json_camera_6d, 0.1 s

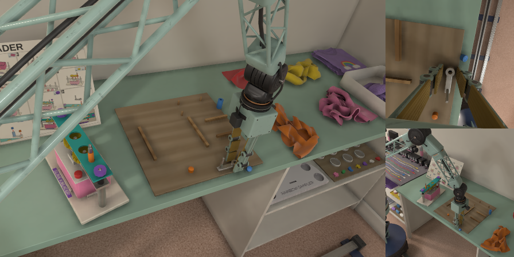R 140 105 1046, -15 74 66, 44 64 -63, 37. Base. Camera 780, 14 -74 -66
{"arm": {"position": [0.140, 0.105, 1.046], "rotation": [0.888, -0.195, 0.417, 0.436, 0.644, -0.629], "gripper": 0.037}, "base": [0.000, 0.000, 0.000]}

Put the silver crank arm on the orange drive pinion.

{"arm": {"position": [0.140, 0.105, 1.046], "rotation": [0.888, -0.196, 0.416, 0.436, 0.645, -0.628], "gripper": 0.000}, "base": [0.000, 0.000, 0.000]}
